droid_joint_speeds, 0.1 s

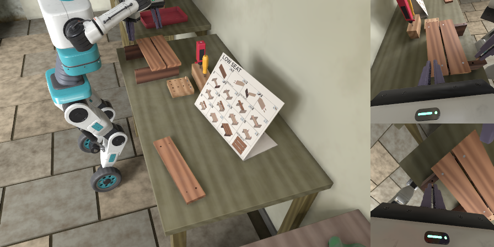R joints 109 -4 -105 91 -70 74 54, 362 92 140, 0 0 -100, 59 -81 0, 6. L joints 98 40 -108 74 -36 63 -77, 542 101 169, -6 -70 -71, -100 8 0, 9. Torso joints 331. Base. Camera -66 -1476 998, 32 64 -70, 90 -44 0

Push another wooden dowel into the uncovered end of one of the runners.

[-0.07, -0.05, -0.05, -0.07, -0.05, -0.04, -0.02, 1.00, 0.00, 0.00, 0.00, -0.01, 0.00, 0.00, 0.00, 0.92, -0.001, 0.000, 0.000, 0.00]
